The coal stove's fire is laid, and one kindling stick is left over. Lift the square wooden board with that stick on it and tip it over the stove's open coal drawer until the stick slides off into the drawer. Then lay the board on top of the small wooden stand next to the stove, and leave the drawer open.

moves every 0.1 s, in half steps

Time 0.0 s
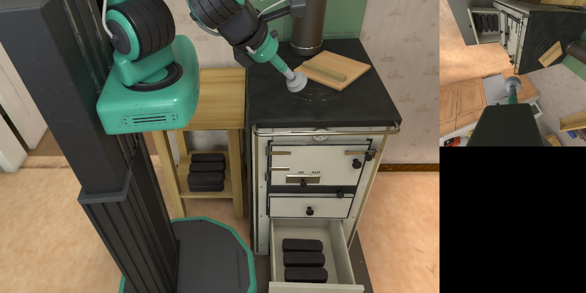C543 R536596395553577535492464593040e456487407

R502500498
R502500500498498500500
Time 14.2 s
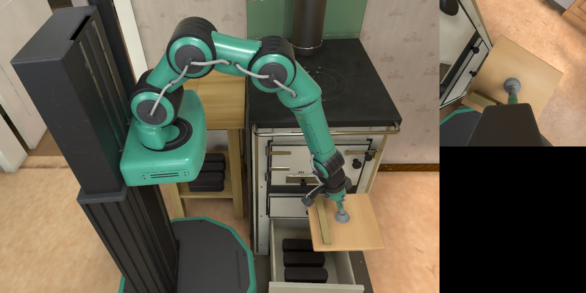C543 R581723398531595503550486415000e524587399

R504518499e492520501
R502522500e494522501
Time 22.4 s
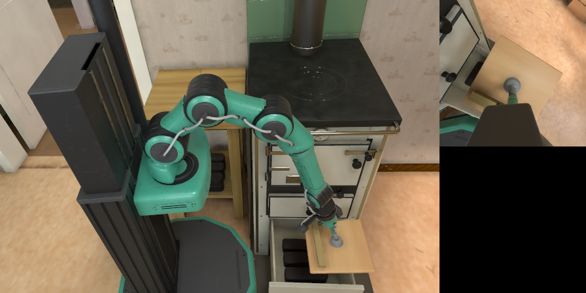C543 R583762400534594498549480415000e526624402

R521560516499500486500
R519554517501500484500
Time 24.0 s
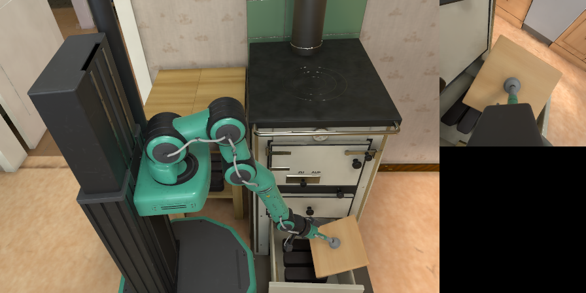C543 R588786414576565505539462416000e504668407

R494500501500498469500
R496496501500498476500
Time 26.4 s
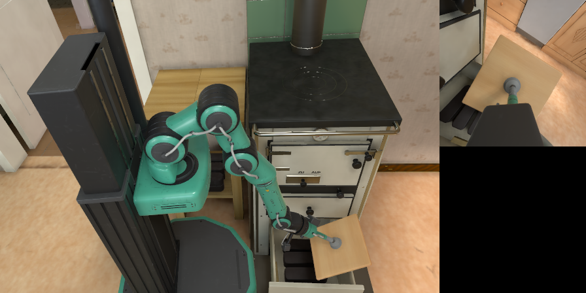C543 R586773406574567501537459416000e506656405

R495420460498504525500
R495406460498504525500
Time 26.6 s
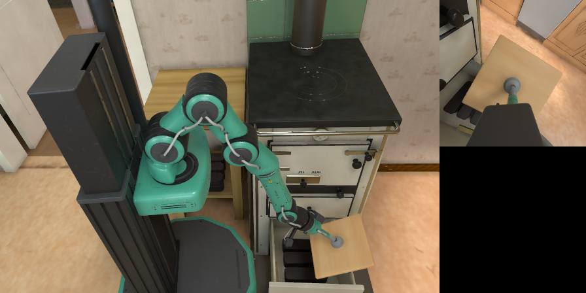C543 R585764402568573499539463416000e506645403

R498390468497504519500
R502378475498504513500
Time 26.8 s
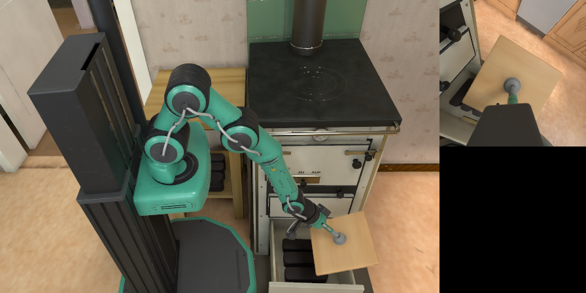C543 R585752399563578497540465416000e506631402

R507368482499502508500
R508362486
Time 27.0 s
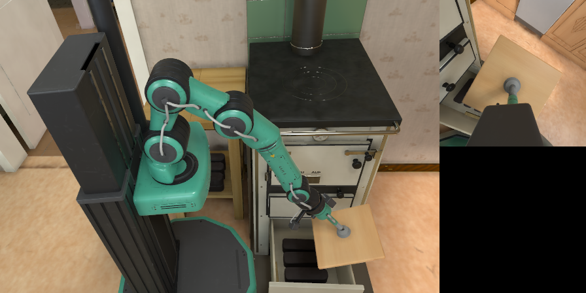C543 R586738398560580497541466415000e503620402

R510356488498500502500
R510358488498500502500
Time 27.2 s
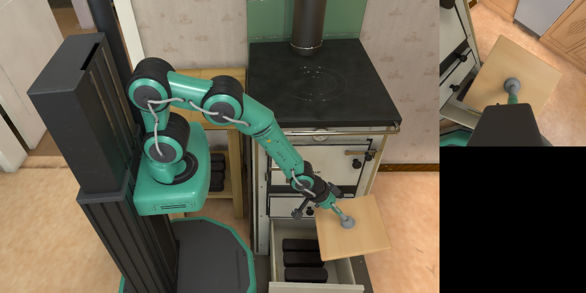C543 R586724396560580496541466416000e498609401

R512358490498500502500
R510366490498500502500
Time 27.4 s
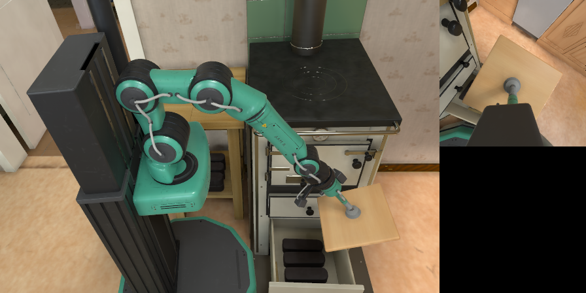C543 R587709396558581496541466416000e493600402

R509394492500500502500
R507430495
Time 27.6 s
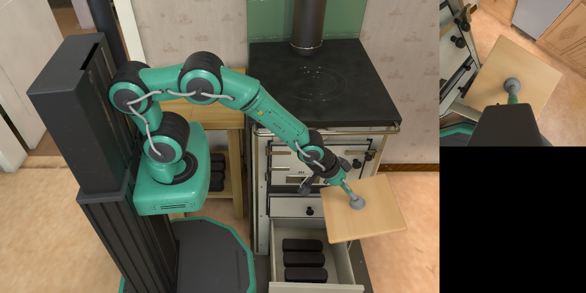C543 R588699395557582496542467415000e489594402

R505456495500500500500
R507460497
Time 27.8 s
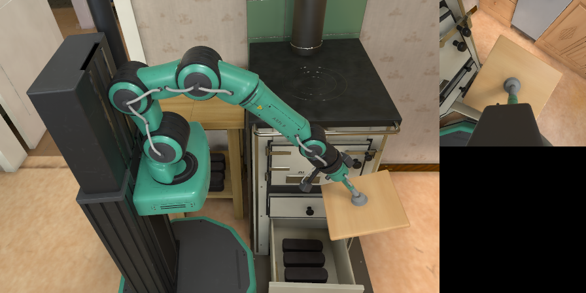C543 R588695395557582496542466416000e488591402

R506462497
R506460497500500500500
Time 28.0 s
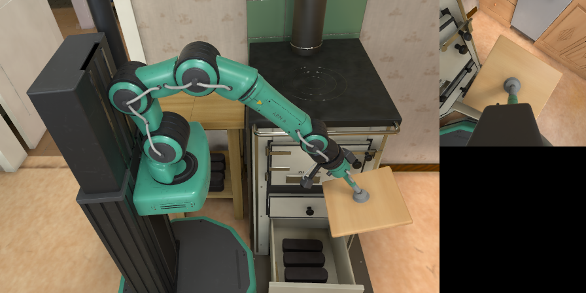C543 R589692394557582496542466416000e487588402

R505460495
R505452495
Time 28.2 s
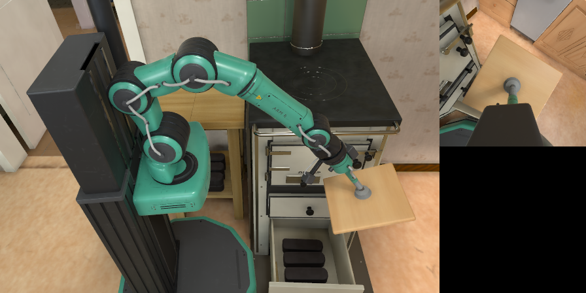C543 R589687394557582496542467416000e486586402

R505426493500500500500
R509396492498500502500
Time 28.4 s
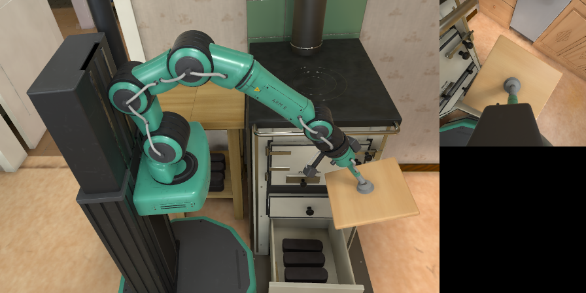C543 R589679393556583496542467415000e485582402

R510378498498498502500
R510376510500496500500
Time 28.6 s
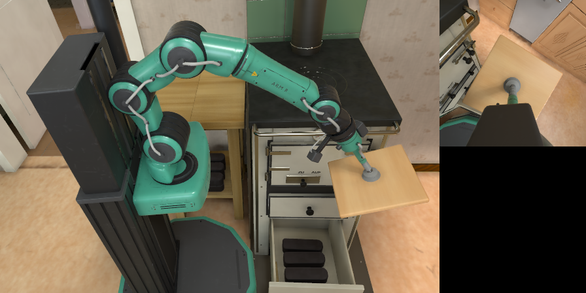C543 R590666394555583496543467416000e482577402

R511386535500492500500
R511398561500486500500
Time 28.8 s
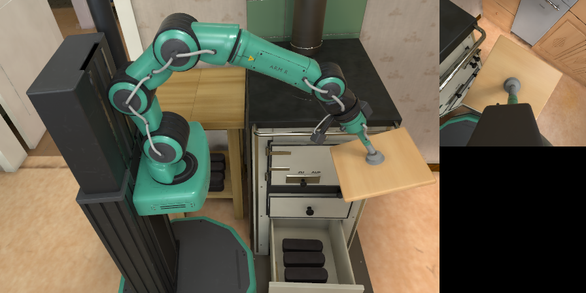C543 R591654398555584497546467418000e479573403

R511416590500480500500
R510428610502476500500
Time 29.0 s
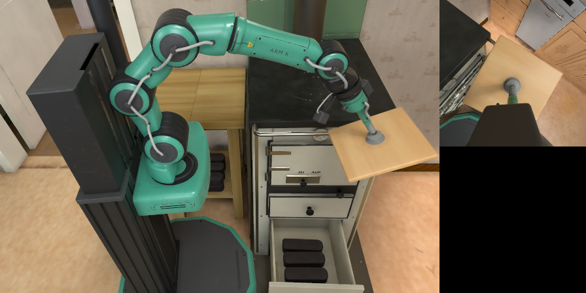C543 R592648405555584500551467420000e478571404

R504440621502474498500
R495448627502474498500
